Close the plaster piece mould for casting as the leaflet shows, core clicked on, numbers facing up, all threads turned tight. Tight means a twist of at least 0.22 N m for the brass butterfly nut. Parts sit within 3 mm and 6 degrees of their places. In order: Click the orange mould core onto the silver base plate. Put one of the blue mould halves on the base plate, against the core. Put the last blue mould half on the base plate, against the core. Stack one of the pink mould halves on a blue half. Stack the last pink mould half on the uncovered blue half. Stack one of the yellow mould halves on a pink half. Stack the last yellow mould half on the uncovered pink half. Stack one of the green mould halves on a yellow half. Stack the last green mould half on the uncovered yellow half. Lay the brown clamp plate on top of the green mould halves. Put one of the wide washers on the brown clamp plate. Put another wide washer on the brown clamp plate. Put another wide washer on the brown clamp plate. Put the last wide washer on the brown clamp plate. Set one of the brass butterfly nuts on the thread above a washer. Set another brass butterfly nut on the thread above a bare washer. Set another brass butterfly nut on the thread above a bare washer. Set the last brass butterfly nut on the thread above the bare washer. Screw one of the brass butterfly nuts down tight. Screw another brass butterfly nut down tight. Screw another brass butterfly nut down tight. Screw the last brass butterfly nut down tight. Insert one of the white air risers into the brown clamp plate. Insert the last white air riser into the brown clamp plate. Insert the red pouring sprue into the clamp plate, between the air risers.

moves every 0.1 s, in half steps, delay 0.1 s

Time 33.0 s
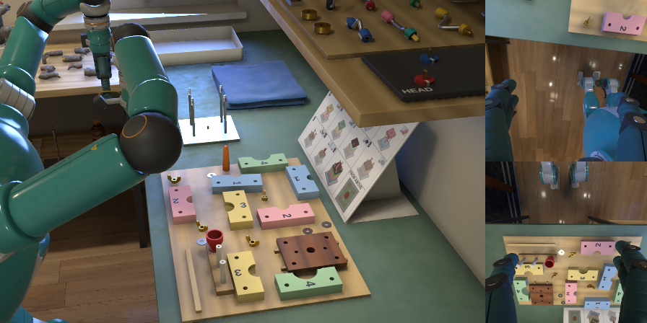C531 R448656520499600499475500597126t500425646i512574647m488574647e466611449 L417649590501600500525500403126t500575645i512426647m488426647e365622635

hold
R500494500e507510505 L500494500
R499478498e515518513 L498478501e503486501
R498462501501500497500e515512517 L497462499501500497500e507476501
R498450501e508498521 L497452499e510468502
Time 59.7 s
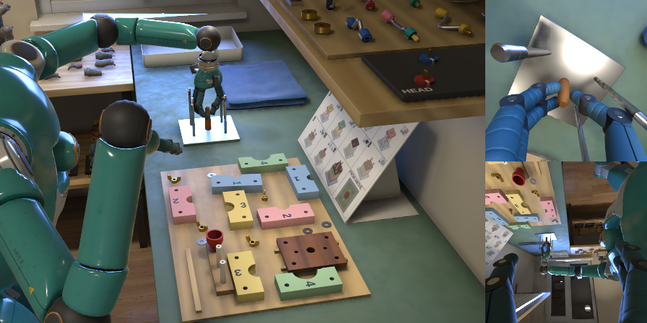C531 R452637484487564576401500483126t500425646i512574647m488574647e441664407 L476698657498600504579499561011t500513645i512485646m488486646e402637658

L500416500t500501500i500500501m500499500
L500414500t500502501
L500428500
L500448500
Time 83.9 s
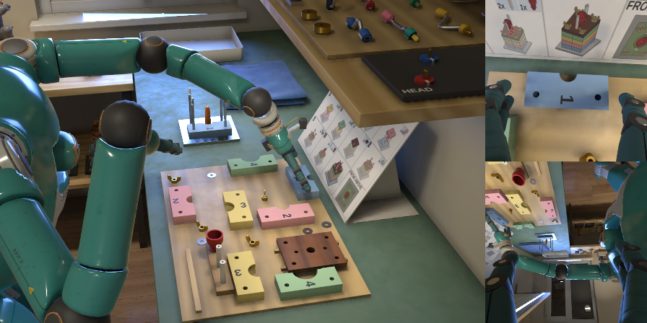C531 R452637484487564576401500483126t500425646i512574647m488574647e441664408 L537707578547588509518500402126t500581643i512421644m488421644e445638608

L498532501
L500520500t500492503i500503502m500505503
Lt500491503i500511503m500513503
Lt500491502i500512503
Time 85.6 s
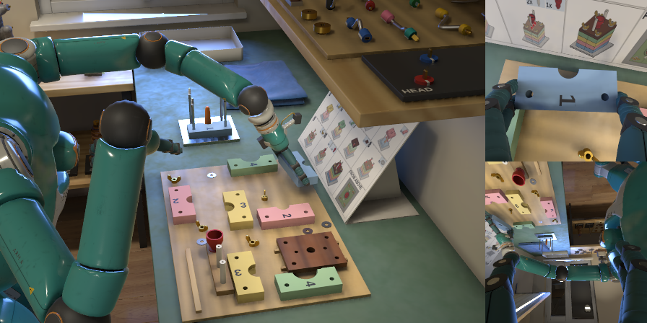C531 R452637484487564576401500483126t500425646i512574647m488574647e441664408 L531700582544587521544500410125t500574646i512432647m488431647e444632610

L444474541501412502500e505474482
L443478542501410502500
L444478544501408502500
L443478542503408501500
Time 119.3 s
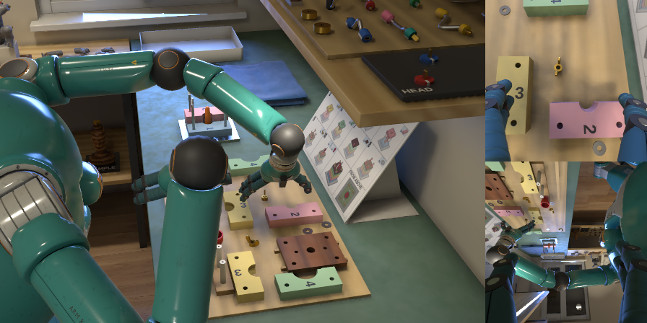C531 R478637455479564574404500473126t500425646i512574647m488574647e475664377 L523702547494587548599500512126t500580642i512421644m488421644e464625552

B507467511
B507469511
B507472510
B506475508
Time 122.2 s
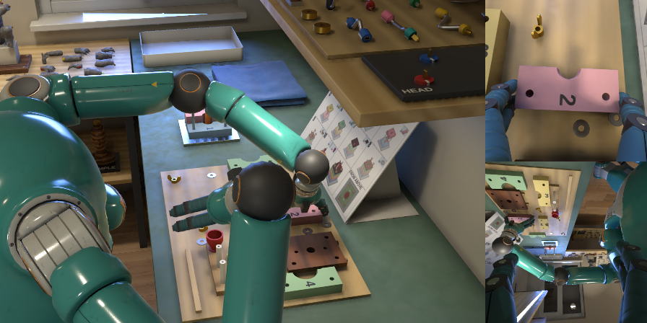C531 R493637440475564573405500468126t500425646i512574647m488574647e494664363 L532711539492587548599500517125t500574645i512432647m488431647e474631539

hold
L501496502t500461506i500532502m500529503
L499486503m500530503
L493472513500500500500t500463507
L486460525t500464506m500528503
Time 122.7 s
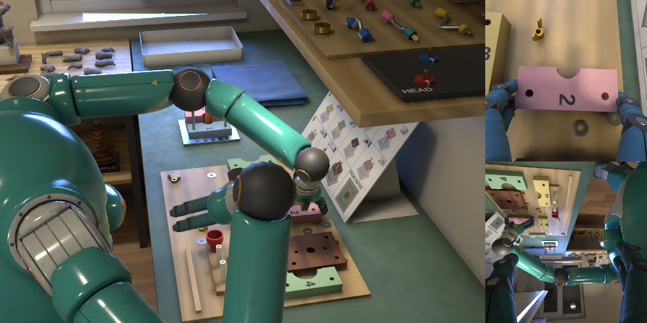C531 R493637440475564573405500468126t500425646i512574647m488574647e494664363 L531709540492587548599500516125t500574645i512432646m488432646e473628541

L478456545t500466507i500530504m500527504
L467458563t500468507i500529504m500525504
L460460580t500469507i500528504
L454466588t500469507i500527504m500524504
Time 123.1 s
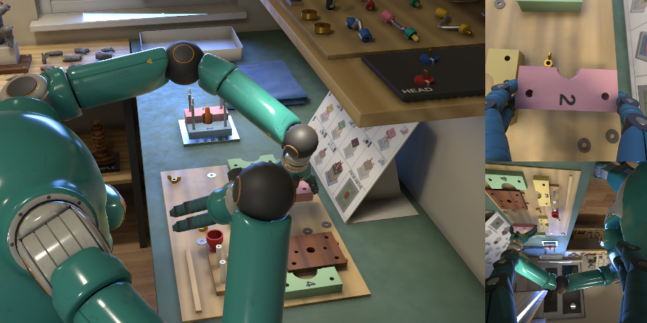C531 R493637440475564573405500468126t500425646i512574647m488574647e494664363 L525700553493587548599499516125t500574645i512432646m488432646e468617555

L453470590
L452470588
L452470588500498500500e448460562
L453470590
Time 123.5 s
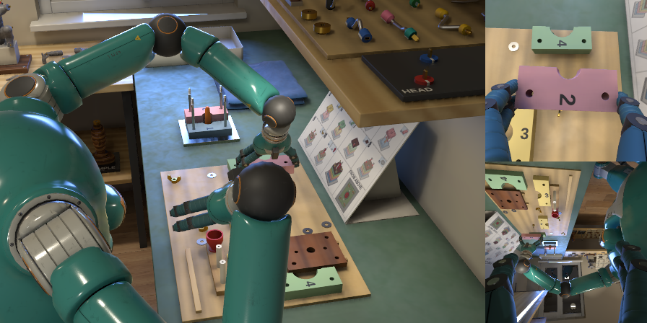C531 R493637440475564573405500468126t500425646i512574647m488574647e494664363 L514693574493587548599499517125t500574645i512432646m488432646e456608571

L453468590
L453468590
L453470590
L453470590i500528504m500525504
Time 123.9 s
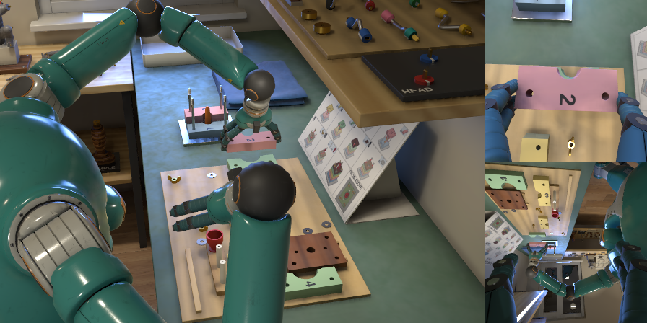C531 R493637440475564573405500468126t500425646i512574647m488574647e494664363 L504686594492587548599499517125t500574645i512432646m488432646e443603583

L452470588
L453470590501498502500e439488535
L453470590e441496534
L455470589e436510538
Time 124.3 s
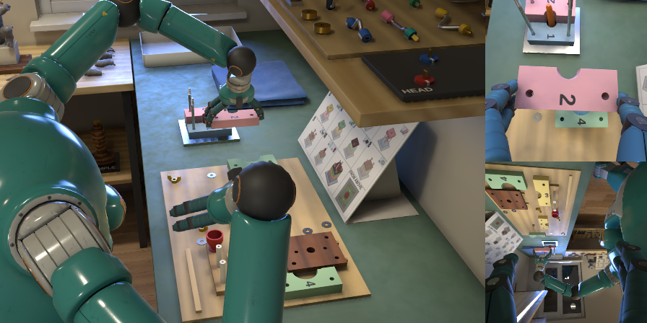C531 R493637440475564573405500468126t500425646i512574647m488574647e494664363 L493680614491587548598500518125t500574645i512432646m488432646e429601592

L453470590e440508532
L451472591
L456474587
L460480580
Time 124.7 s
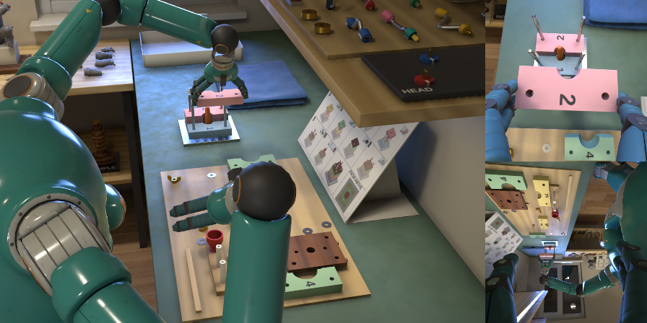C531 R493637440475564573405500468126t500425646i512574647m488574647e494664363 L483674634491587548598500518125t500574645i512432646m488432646e416603598

L464490571
L472502552
L482510531
L492514515
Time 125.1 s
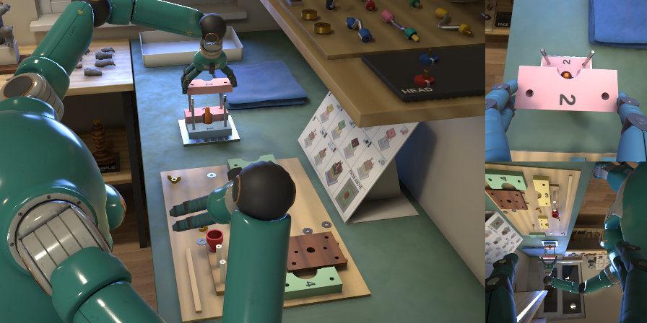C531 R493637440475564573405500468126t500425646i512574647m488574647e494664363 L476674646491587548598500518125t500574645i512432646m488432646e411605600

L498512505
hold
hold
hold
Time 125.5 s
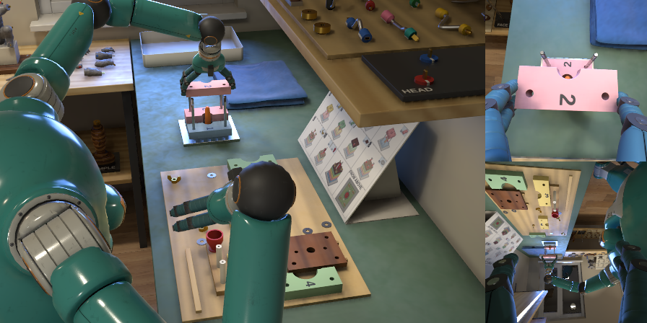C531 R493637440475564573405500468126t500425646i512574647m488574647e494664363 L476676647491587548598500518125t500574645i512432646m488432646e411606600

L502498499503498501500
L504498498504498503500
L504498498504498504500
L503500501504498504500
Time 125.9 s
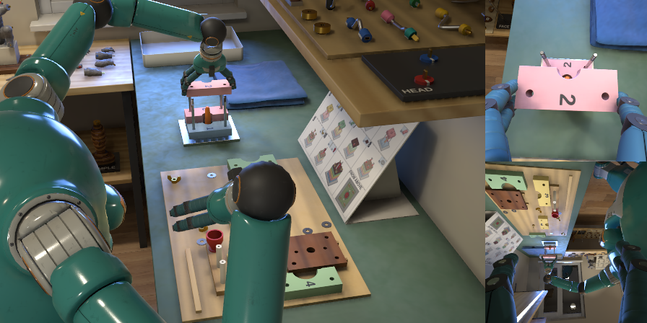C531 R493637440475564573405500468126t500425646i512574647m488574647e494664363 L477676647489586550598502519125t500574645i512432646m488432646e413605600

L502506499
L500512500
L500516500t500470507i500529504
L500518500
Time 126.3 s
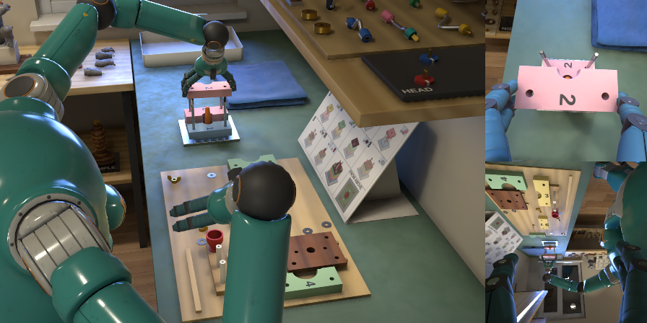C531 R493637440475564573405500468126t500425646i512574647m488574647e494664363 L477678647488585551598502520125t500574645i512432646m488432646e414606600

L501522497
L501524497
L501526497
L501526497
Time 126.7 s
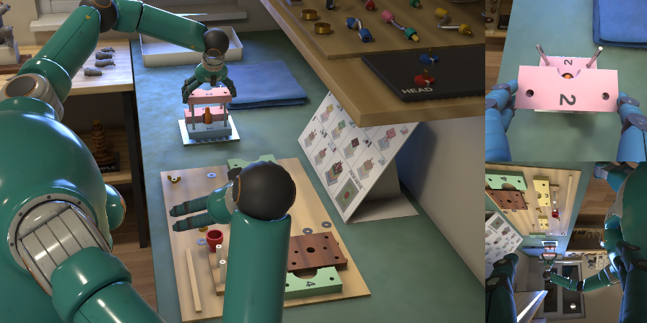C531 R493637440475564573405500468126t500425646i512574647m488574647e494664363 L477684647488585551598502520125t500575645i512432646m488432646e415608600

L502516499
hold
Lt500468507m500526504
hold
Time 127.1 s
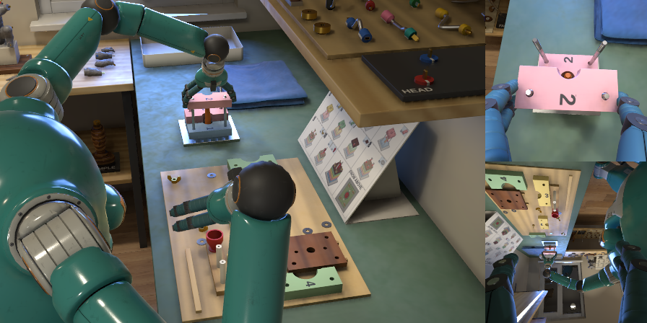C531 R493637440475564573405500468126t500425646i512574647m488574647e494664363 L477686647488585551598503519125t500574645i512432646m488432646e416609600

L501500497
L501510497498500496500
L501526497496500493500
L501540497496500493500
L501552497t500469507i500530504
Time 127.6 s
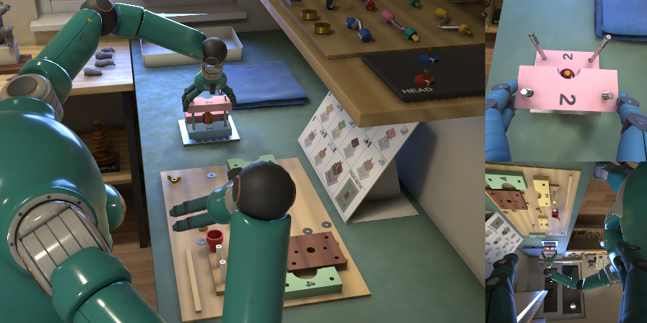C531 R493637440475564573405500468126t500425646i512574647m488574647e494664363 L477691647491587549598500519125t500575645i512432646m488432646e415611601

L501556497
L501554497
L501540497
L500526500
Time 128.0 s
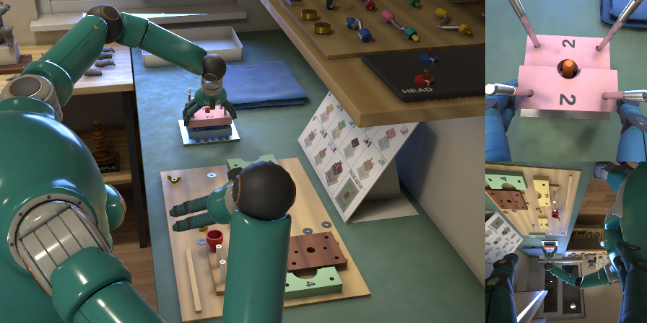C531 R493637440475564573405500468126t500425646i512574647m488574647e494664363 L477702647491587549598499519125t500575645i512432646m488432646e418616601

L500512500
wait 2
Lt500485505i500515503m500513503
Lt500499500i500500501m500500501
Lt500501500i500498500m500498500
Lt500502499i500498500m500498500
